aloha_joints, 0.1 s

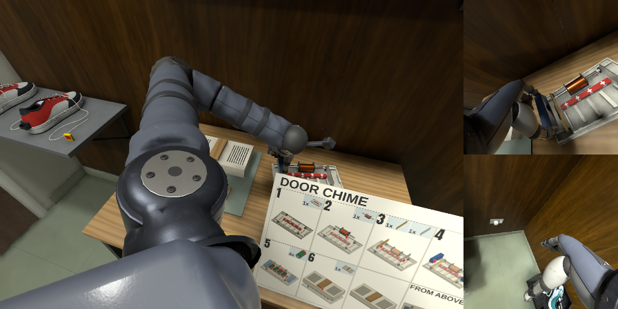R joints 93 38 -57 85 -117 97 -142, 630 -227 1202, 0 0 -100, 100 0 0, 96, tips 15 -12 123, 21 106 124, 4 106 125, -13 107 122, -28 104 102. L joints 81 83 -108 115 39 -76 114, 424 492 854, 1 -2 -100, -40 -92 1, 50, tips 15 -3 125, 15 -93 127, 7 -44 66, -10 -41 58, -21 -40 53. Torso joints 697. Head 69 45. Camera 80 76 1411, 25 66 -71, 93 -36 0
[1.406, 1.457, -1.889, 2.015, 0.688, -1.332, 1.998, 0.52, 0.015, -0.003, 0.125, 0.015, -0.093, 0.127, 0.007, -0.044, 0.066, -0.010, -0.041, 0.058, -0.021, -0.040, 0.053, 1.620, 0.669, -0.998, 1.489, -2.043, 1.690, -2.485, 1.00, 0.015, -0.012, 0.123, 0.021, 0.106, 0.124, 0.004, 0.106, 0.125, -0.013, 0.107, 0.122, -0.028, 0.104, 0.102, 0.697, 1.203, 0.786]

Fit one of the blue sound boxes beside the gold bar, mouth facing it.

[1.399, 1.456, -1.893, 2.014, 0.681, -1.327, 2.007, 0.36, 0.015, -0.022, 0.125, 0.015, -0.076, 0.128, 0.007, -0.044, 0.063, -0.010, -0.041, 0.058, -0.021, -0.041, 0.051, 1.620, 0.669, -0.997, 1.490, -2.043, 1.690, -2.485, 1.00, 0.015, -0.012, 0.123, 0.021, 0.106, 0.124, 0.004, 0.106, 0.125, -0.013, 0.107, 0.122, -0.028, 0.104, 0.102, 0.697, 1.201, 0.786]
